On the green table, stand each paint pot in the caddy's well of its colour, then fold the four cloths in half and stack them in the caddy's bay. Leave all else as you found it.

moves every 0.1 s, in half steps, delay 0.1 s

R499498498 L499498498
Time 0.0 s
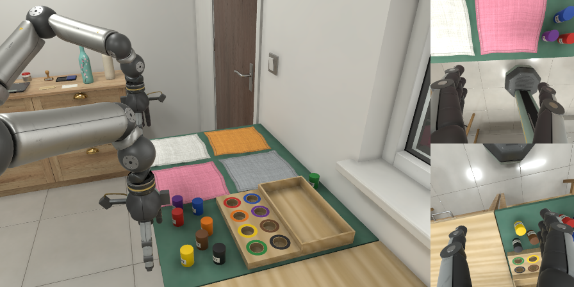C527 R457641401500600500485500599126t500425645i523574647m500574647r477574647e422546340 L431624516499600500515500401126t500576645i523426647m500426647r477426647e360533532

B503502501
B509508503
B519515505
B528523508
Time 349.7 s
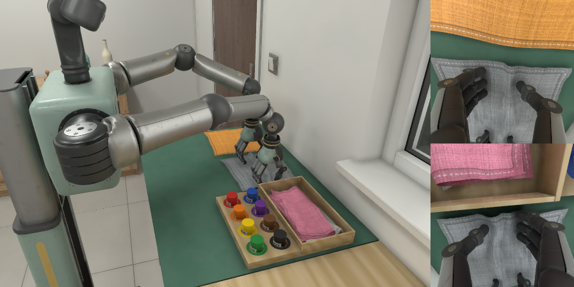C527 R547676514499600499404499473050t500466644i523533646m500534647r477534647e495585461 L532676559499600500596501527052t500535645i523463647m500465646r477466646e467572570

Rt500499501i500500501m500499500r500499500 Lt500499500i500504500m500503500r500502500
Rt500506500i500497500m500497500r500497500 Lt500497500i500502500m500501500r500501500
Rt500512498i500494499m500494499r500494499 Lt500490498i500505499m500504499r500504499
Rt500515497i500492499m500492499r500492499 Lt500484497i500509499m500507499r500508499
Lt500484496i500510499m500508499r500509499
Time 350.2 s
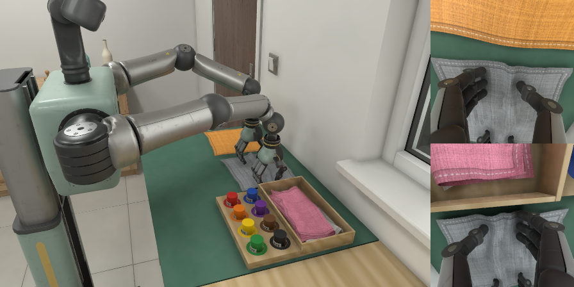C527 R547676514499600500404499473048t500467644i523533646m500532647r477532646e495585461 L532677559498600500596502527049t500533645i523464646m500466646r477465646e467572570

Rt500510498i500493499m500493499r500495499 Lt500487497i500512499m500508499r500509499
Rt500503500i500494500r500497500 Lt500493499i500511499m500506500r500506500
Rt500500501m500495500 Lt500499500
Rt500497502m500497500 Lt500502502i500507500
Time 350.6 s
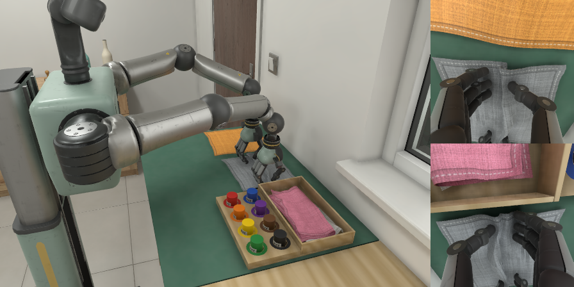C527 R546676514499600499404498473030t500479642i523528646m500527646r477525645e495585462 L532677559498600500596502527024t500518641i523469646m500476645r477476645e467572570

Lt500503502
R501504496502500499500t500497501i500496500 Lt500504502
Rt500497501 Lm500499501r500500501
Ri500497500 Lt500503501i500504500
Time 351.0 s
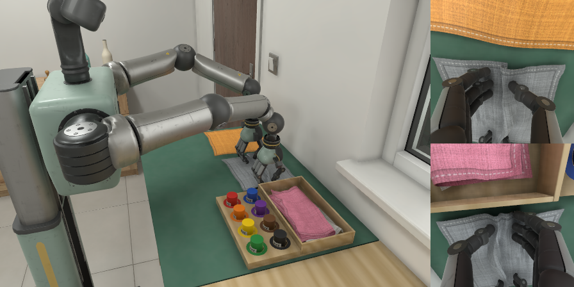C527 R546676514499600500404498473030t500477643i523528646m500525646r477524646e495585461 L532677559499600500596501527026t500521643i523471646m500477645r477476646e467572570

Lr500499501
Rt500500501i500495500m500498500 Lt500502501
Rr500499500 Lt500503501i500504500
R503504497t500504499i500493499m500496500r500497500 L502504499t500502501i500503500m500501500r500501500
Rt500510497i500489498m500494499r500494499 L504504499i500505500
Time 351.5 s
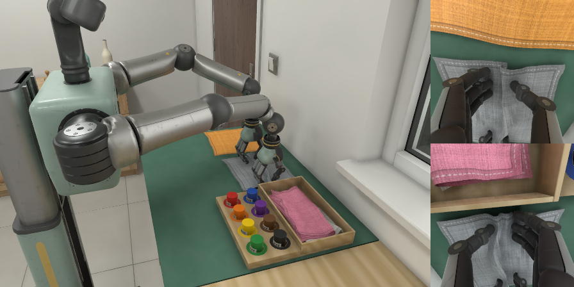C527 R546676514499600500404499473028t500478644i523528646m500523646r477524646e495585461 L532676559499600500596501527030t500523645i523471647m500476646r477476646e467572570

R505504497t500512496i500488498m500493499r500493499 L506504502t500499500i500501500m500500501r500501500
R507504498t500511497i500487498m500493499r500493499e497506503 L506504502t500494499i500504500m500502500r500503500
R504504499t500508498i500490499m500494499r500494499e499504504 L506504502t500489497i500508499m500505499r500506499
R504504499t500506498i500490498m500495499r500495499e500500500 L506504502t500485495i500512498m500509498r500508498
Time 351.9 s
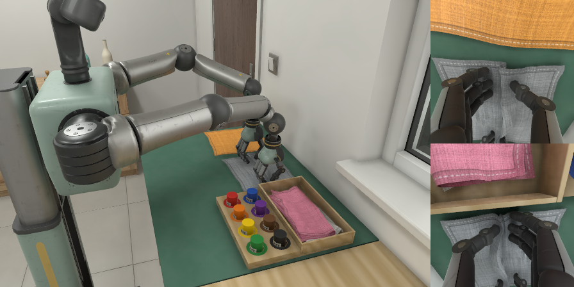C527 R547676514499600500404499474010t500488641i523520645m500516645r477517645e495585462 L533676559498600500596502527028t500521644i523468647m500476647r477477646e467573569

R506502500t500505499i500490499m500495499r500495500e502498501 L508504500t500487495i500513498m500509498r500508498
R506504500r500496500e501498498 L508504500t500490496i500513497m500507498r500506498
R504502499t500504500i500492499m500496500r500496500e501498498 L506504500t500493498i500512498m500505499r500505499
R504502499i500491499m500496500e501496496 L504504499i500509498m500504499r500504499
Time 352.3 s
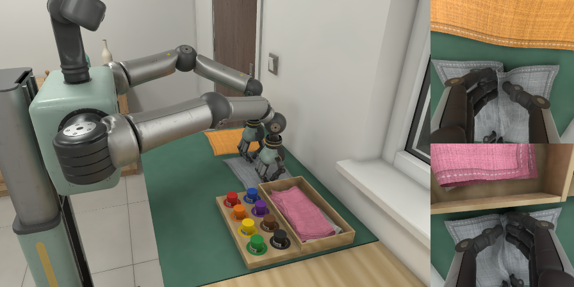C527 R548676515499600500404498474002t500493640i523516645m500513644r477512644e495584462 L534677559499600500596501527005t500508640i523477645m500486644r477486644e468573568

R504504499e502498499 L504502499t500496500i500508500m500503500r500504500
Rt500500501i500495499 Lt500496499i500508499m500503500
Rt500498502i500496500m500497500r500500501 Lt500496499i500508499m500504499r500504500
Rt500497502i500498500m500498500r500501501 Lm500504499
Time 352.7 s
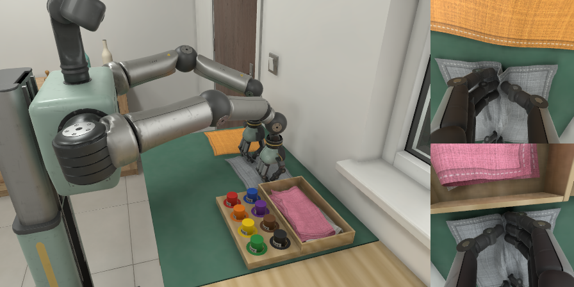C527 R549676515499600500404499474001t500493641i523513645m500512645r477510644e495582461 L535677559499600500596501527001t500506640i523480645m500487645r477488645e469573568

Rt500496502m500499500r500502501 Lt500497500r500503500
Rr500501501 Lt500498500m500503500r500502500
Ri500498500
Rt500497501m500499500 L500502500t500500501i500505500m500502500r500501500
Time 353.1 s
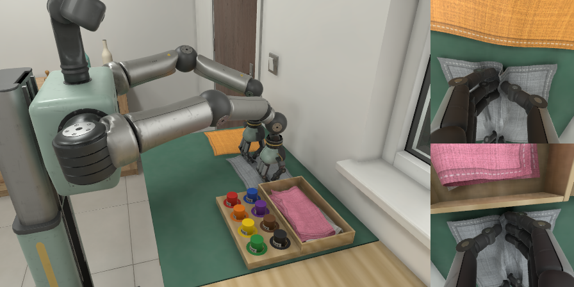C527 R549676515499600500404499474005t500490643i523513646m500513646r477511646e495582461 L535677559499600500596501527001t500506641i523482645m500488645r477489645e469573568

Rr500501500 Lt500502501i500501501m500501500r500500501
Rt500497502i500499501m500500501 Lt500503502
Rr500502501 Lt500503502i500498501r500499501
Lt500503502m500500501
Rt500497501 Lt500503502
Rt500498501i500498500m500499500r500499500 Lt500502501
Rt500501499i500496499m500497499r500498499 Lt500498500i500500501m500502500r500501500
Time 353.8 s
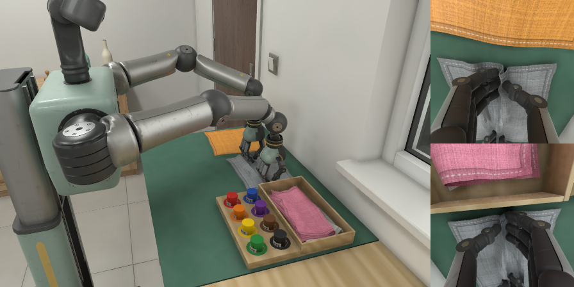C527 R549676515499600500404499474006t500489644i523514646m500513646r477512646e495582461 L535677559499600500596501526004t500509644i523485646m500488646r477489646e468573568

Rt500503499i500495499m500496499r500497499 Lt500496498i500501500m500503499r500502499
Rt500508497i500493498m500494498r500495498 Lt500492496i500504499m500505498r500504498
Rt500512494i500490497m500492497r500493497 Lt500488494i500506498m500508497r500507497
Rt500511495r500494498 Lr500506498
Lm500507498
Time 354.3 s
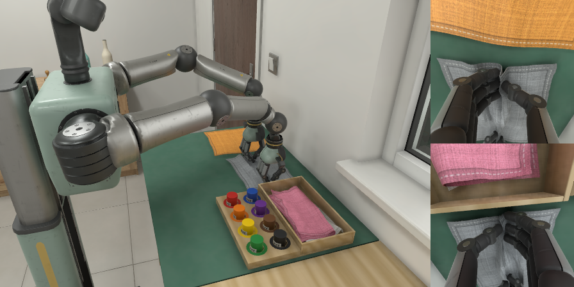C527 R549676515499600500404499474001t500493642i523511645m500511646r477507644e495582461 L535677559499600500596501526000t500506642i523488645m500489645r477493644e468573568

hold
Rm500491498 Lm500508498
Rr500497499
Ri500498500
hold
R499502498 L498500499
R499498498t500509496i500498499r500497499 L498498499
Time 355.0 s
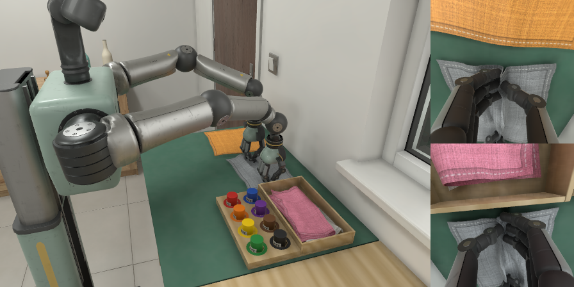C527 R549676515499600500404499473001t500494642i523505644m500512646r477506644e495582461 L535677559499600500596501526000t500506642i523490644m500488646r477495644e468573568

R499494498 L498492499500498500500
R497488497501500498500i500498499 L499488498i500502500m500509497
R495484497i500498500m500490497r500497499 L497484497t500491496r500502500
R495482495501500498500 L497480497501500498500
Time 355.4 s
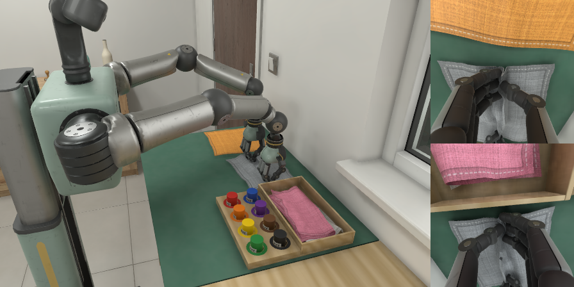C527 R549675515499600500404499473000t500494642i523504644m500512646r477505644e496580461 L535676560499600499596501527000t500505642i523491644m500488646r477495643e468572568

R495476495501500496500t500509496 L497476497501500496500
R495472495502500494500 L497472497503500497500t500491496m500510497
R493468496502500494500i500499500 L497468497503500495500i500502500r500502500
R493466496502500494500t500510495m500489496 L495466497502500494500m500511497
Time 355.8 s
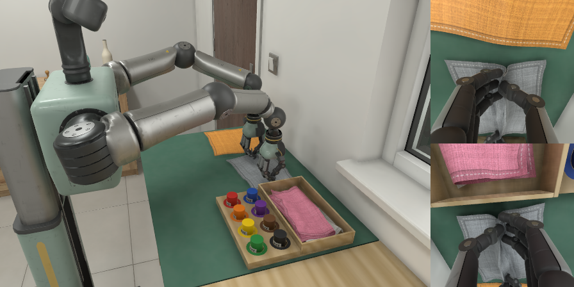C527 R549670515502600501404503473000t500494643i523502644m500512647r477504644e498573457 L535670559502600501596498527000t500504642i523492644m500487647r477496644e465568571

R493464496502500494500r500498500e505486491 L495464497502500494500t500490495
R495464495501502496500e507490489 L497464497502500494500i500502499m500512496r500502499
R493466494501500496500i500499500e507490488 L495464495502500494500
R493466496502500494500m500488496e505486489 L497464497502500494500r500502499
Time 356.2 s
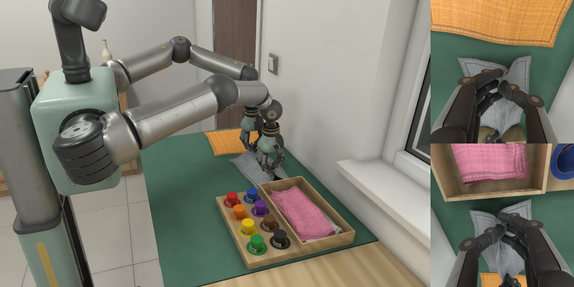C527 R548663515506600502404506474000t500494643i523502644m500512647r477503644e499569455 L535664559506600502596494527000t500504642i523493644m500487647r477497644e463565573

R495470497r500498499 L497470497501500496500
R497478495501500496500 L497478497501500498500
R497490497t500511495 L497488497
R497496497
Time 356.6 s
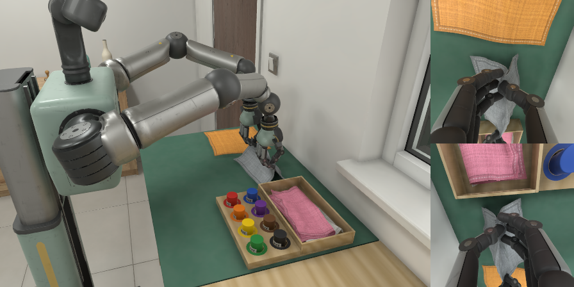C527 R547657515510600502404510473000t500494643i523501644m500512647r477502644e501565451 L534658559509600502596491527000t500504642i523493644m500487647r477498644e460562575

hold
Ri500499500
Rm500487496
hold
Ri500499499r500498499
Rt500511494
L498498499501500498500
hold
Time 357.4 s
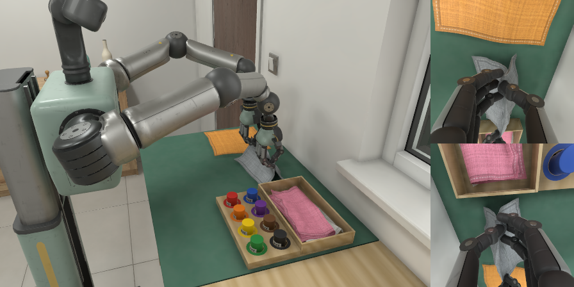C527 R547657515510599503404510473000t500495643i523500643m500512648r477502644e501565451 L534657559509600502596490527000t500504642i523493644m500487647r477498644e459562575

R499498498
hold
R499500498
hold
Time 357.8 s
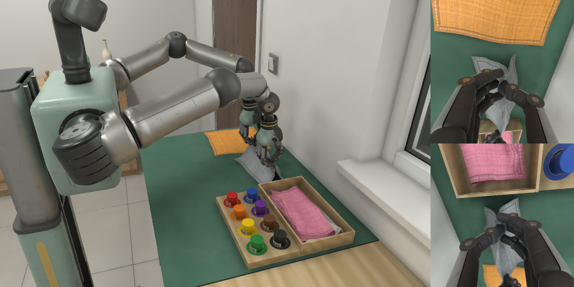C527 R548657515510599503404510473000t500495643i523500643m500512648r477502644e500565452 L534657559510600502596490527000t500504642i523493644m500487647r477498644e459562575

hold
hold
R499486496501500498500 L499486496
R500472494501500496500 L499474496503500497500e499484496
R500458492502500494500 L500460494503500495500e492476498
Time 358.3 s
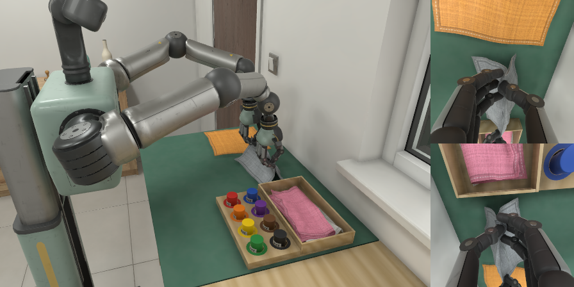C527 R548656515510599503404511473000t500495643i523500643m500512648r477502644e500564451 L534656559510600502596490527000t500504642i523493644m500487647r477498644e459561575

R500450492502500492500 L500450494502500492500e489476501
R500446492504500493500 L500444494502500492500
R500446492502502492500 L502446492502500492500
R506450485502502492500 L506450487502500492500
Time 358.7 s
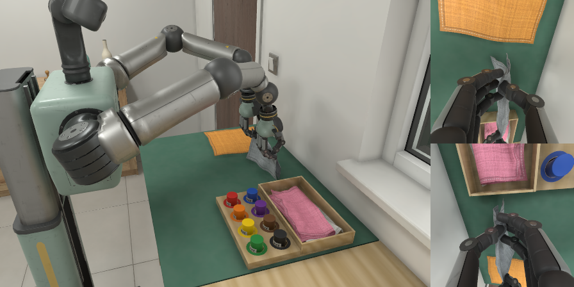C527 R548645514516599505405517474000t500495643i523500643m500512648r477502644e501555446 L535645558516599504595484527000t500504642i523493644m500487647r477498644e455554576

R511456476502500492500 L510456478502500492500
R521466460502500492500 L521466460505500491500
R527474445503500490500 L529474446505500491500
R533476438505500491500 L533478440503500490500
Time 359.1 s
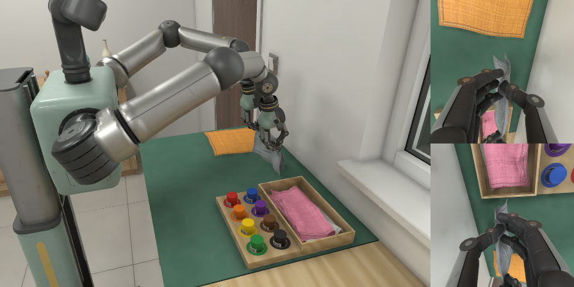C527 R552636508522597506406523474000t500495643i523500643m500512648r477502643e503549437 L539637552522597507594477526000t500504642i523493644m500487647r477498644e457551573

R534478437504500493500 L533478438503500490500
R534482437502500492500 L533482438502500492500
R532488434502500492500 L534488437502500492500
R535494433502500492500 L534494435502500492500e536498450
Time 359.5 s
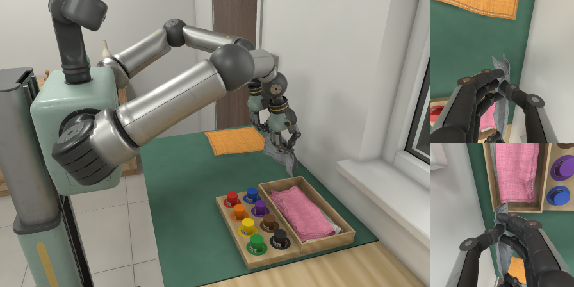C527 R559633496528596508408529475000t500495643i523500643m500512648r477502643e506546426 L546633540527596508592472526000t500504642i523493644m500487647r477498644e461549567

R538496429502500492500 L536498429502500494500e538500444
R536496427502500494500 L536500429502500494500e538506442
R534498426502500494500 L535500431502500494500e536510441
R536498427502500494500 L535500431502500492500e535510439
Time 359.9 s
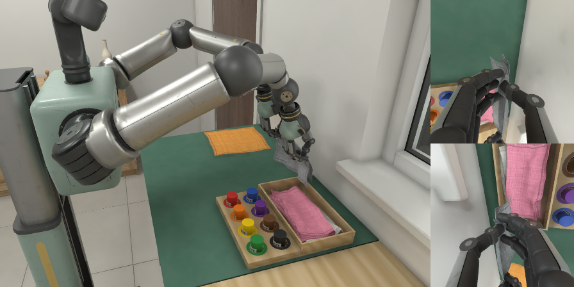C527 R568632479533594509409534475000t500495643i523500643m500512648r477502643e508544408 L555633524532594510591467525000t500504642i523493644m500487647r477498644e471550552

R535498431502500494500 L535500433502500492500e531510438
R532498434502500494500 L534500437502500494500
R532500436500500494500 L531502440501500496500
R525502447 L524504450501500496500
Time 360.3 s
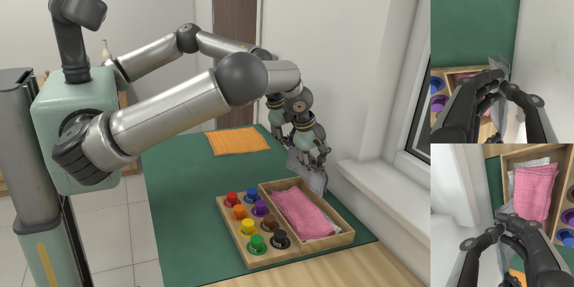C527 R575632466536593510411538476000t500495643i523500643m500512648r477502644e509545399 L562633511536593511589463525000t500504642i523493644m500487647r477498644e476551542

R518506457501500498500 L517508461
R514508464e501506482 L513510468
R513510466501502498500 L512510470499500498500
R515508469 L512510470
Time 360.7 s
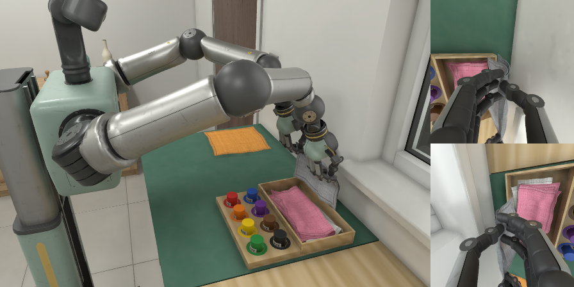C527 R580634456538592511411539475000t500495643i523500643m500512648r477502644e508546392 L567635501537592511589461525000t500504642i523493644m500487647r477498644e479554532

R513510466501500498500 L512508470501500498500
R510506472e506522479 L509508473
R505504481e506522485 L505504483501500498500
R503500490e505514495 L502500494
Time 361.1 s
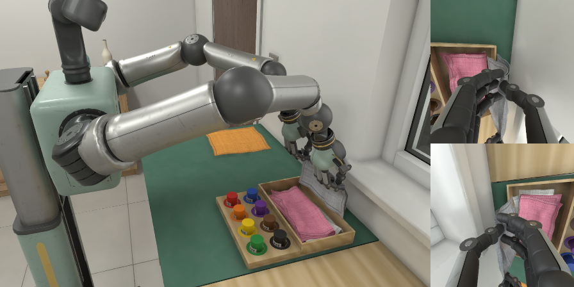C527 R583636449539591511412541476000t500495643i523500643m500512648r477502644e509548386 L571637494538592511588460524000t500504642i523493644m500487647r477498644e481557524

L498498501
hold
hold
hold
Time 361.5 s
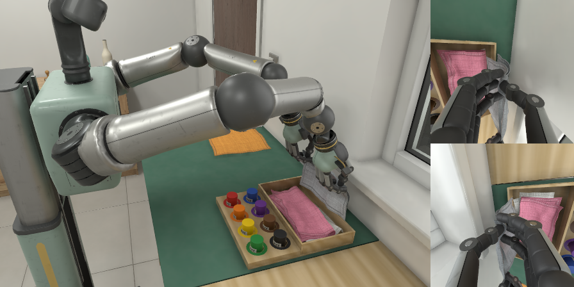C527 R584636448539591511412541476000t500495643i523500643m500512648r477502644e509549385 L571638493539592511588460524000t500504642i523493644m500487647r477498644e482557523

hold
hold
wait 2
R499502504 L497502505
R501508504501500498500 L498504506501500498500
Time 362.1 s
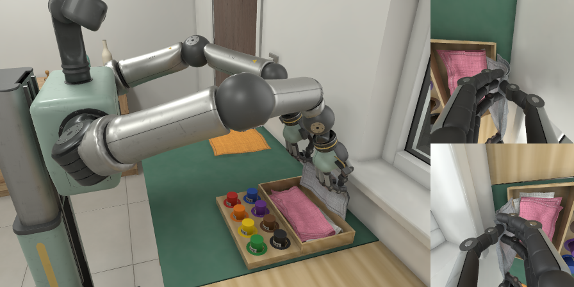C527 R584636447539591511412541476000t500495643i523500643m500512648r477502644e509550385 L571638493539591511588460524000t500504642i523493644m500487647r477498644e482557523

R501512504 L502508507
R501516504 L502512507501500498500
R502520507499500498500 L500512508
R504520507 L501512511499500498500
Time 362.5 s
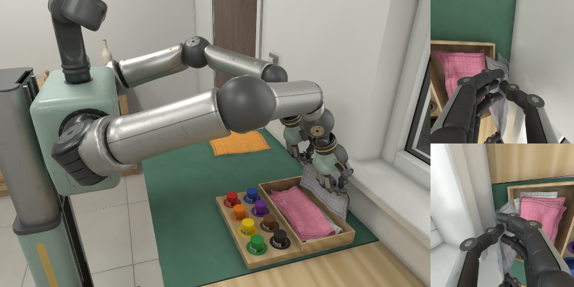C527 R585639448540591511412541476000t500495643i523500643m500512648r477502644e510551386 L572640493540591512588459524000t500504642i523493644m500487647r477498644e482558524

R504516507501500498500 L502512509
R503516505501500498500 L500512506501500498500
R499516502 L499510504
R498514501 L498510501
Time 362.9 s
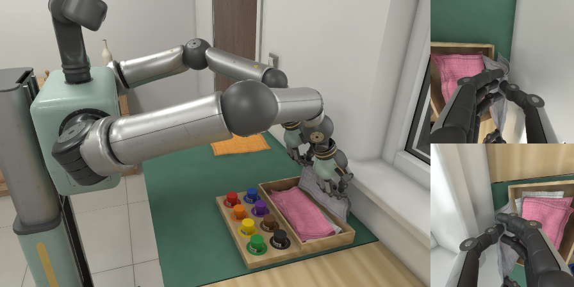C527 R586644450541591511413542476000t500495643i523500643m500512648r477502644e511554388 L573643495541591511587458524000t500504642i523493644m500487647r477497644e482560525

R498512501 L495510503
R496512501 L495512503
R494512500 L495512503
R494510498 L494508500
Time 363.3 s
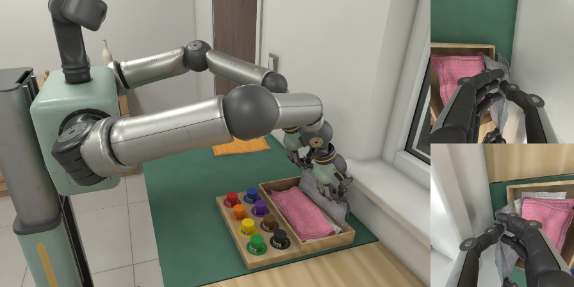C527 R586647450541590511413543476000t500495643i523500643m500512648r477502644e512556388 L573646495541590512587457524000t500504642i523493644m500487647r477497644e483561525

R490506497 L488504499
R485502496 L484502498
R483498495 L482500497
R483498495 L482498499
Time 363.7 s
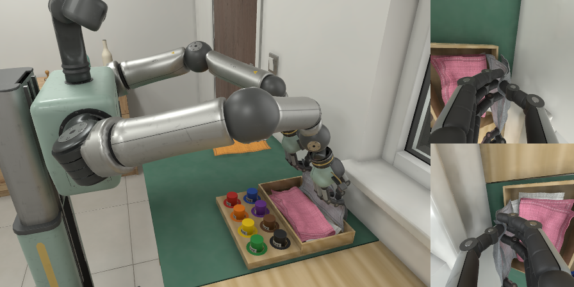C527 R584649449541591511413543476000t500495643i523500643m500512648r477502644e512556387 L572647494541590511587457524000t500504642i523493644m500487647r477497644e483562526

R482500497e501514488 L482500499
R482502497e502520486 L482502497
R485502494 L482502497
R483502495 L484500500
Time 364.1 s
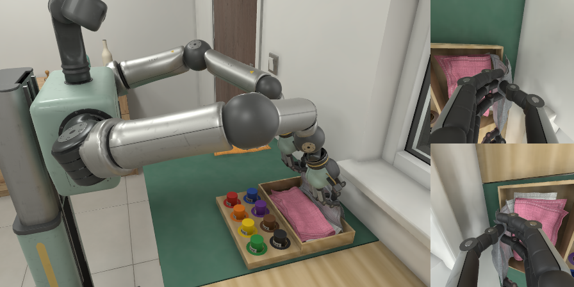C527 R581650448541590511413543476000t500495643i523500643m500512648r477502644e511558383 L568648494541590511587457524000t500504642i523493644m500487647r477497644e482561528

R484500498 L484502500
R484502498 L482504499
R485506496 L482506497
R485508496 L484506498
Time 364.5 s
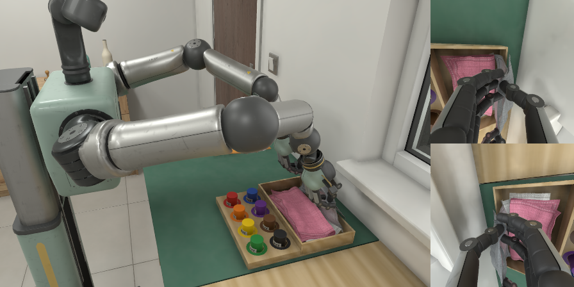C527 R578650448541590511413543476000t500495643i523500643m500512648r477502644e511558381 L565649493541590512587457524000t500504642i523493644m500487647r477497644e482561530

R485506496 L486508498
R486506496 L486508498
R486506496 L484508498
R485506496 L484506500
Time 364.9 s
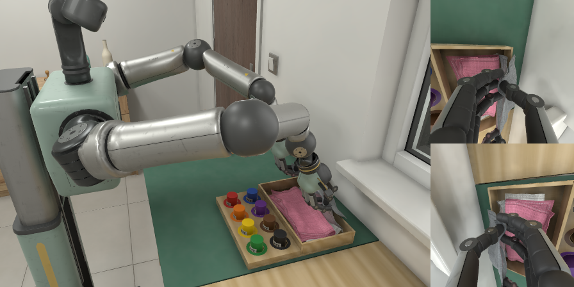C527 R575652447541590511413543476000t500495643i523500643m500512648r477502644e511559379 L562651492541590512587457524000t500504642i523493644m500487647r477497644e482561531

R486504498 L487504501
R490502499 L490502499
hold
R498500499
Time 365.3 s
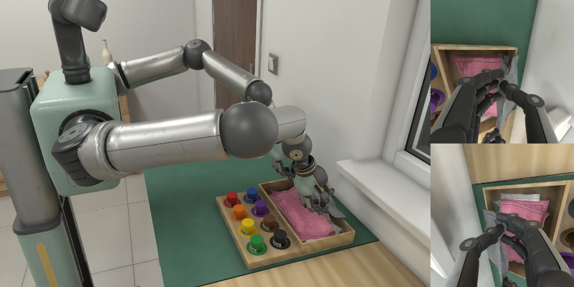C527 R573654446541590511413543476000t500495643i523500643m500512648r477502644e510559378 L560652491541590512587457524000t500504642i523493644m500487647r477497644e482562532

hold
hold
hold
R494498500 L493500502
R492500500 L492504500e501500496
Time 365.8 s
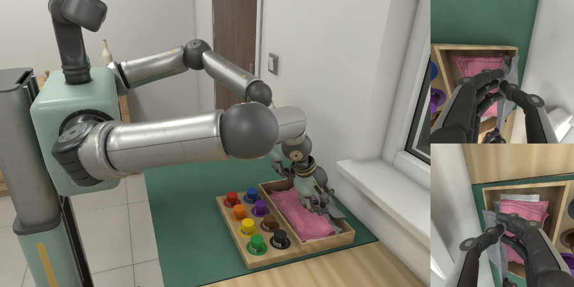C527 R573654446541591511413543476000t500495643i523500643m500512648r477502644e510560378 L560652491541590512587457524000t500504642i523493644m500487647r477497644e482562532

R490504497 L488506499
R486506496 L486506498
R484508498 L484508498
R486506496 L484508498
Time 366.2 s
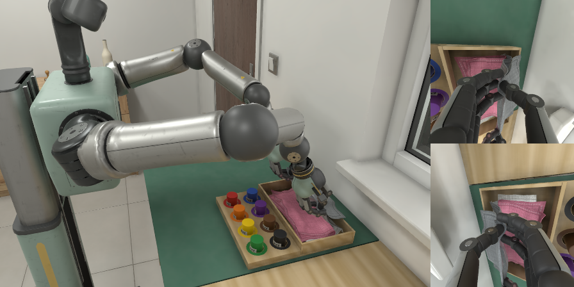C527 R571655446541591511413542476000t500495643i523500643m500512648r477502644e510560377 L558654491541590512587457524000t500504642i523493644m500487647r477497644e482561532

R486506496 L484508498
R486506498 L484508498
R486508498 L484508498
R486508496 L486508498
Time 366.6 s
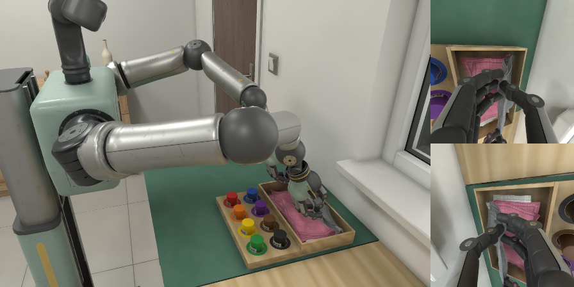C527 R569657445541590511413543476000t500495643i523500643m500512648r477502644e510561376 L555656490541591512587457524000t500504642i523493644m500487647r477497644e482562533

R488508497 L488510499
R488508499 L488510499
R488508499 L487510501
R490506497 L487510501498500501500
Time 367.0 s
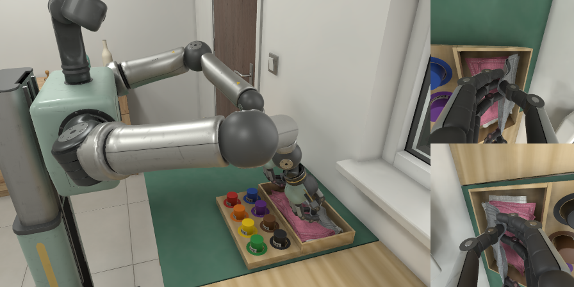C527 R566659444541590511413543476000t500495643i523500643m500512648r477502644e510562375 L553658489541590512587457524000t500504642i523493644m500487647r477497644e482563534

R490506497499500502500 L488510499
R490508497 L490510499
R490508497 L490510499
R490506497499502502500 L490510499499500502500
